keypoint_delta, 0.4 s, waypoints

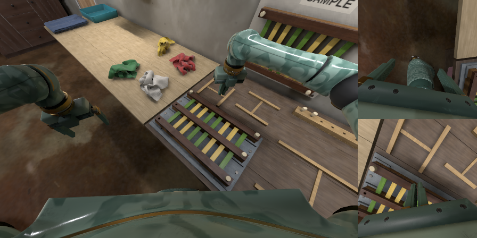R 198 395 402, 1 100 6, 100 -1 1, 5. L -333 391 213, 0 100 0, 91 0 42, 110. Base. Camera 519, 0 84 54, 100 0 0

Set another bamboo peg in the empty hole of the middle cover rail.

R639503442495500507504500507 L500500500500500500500500500 B500500500
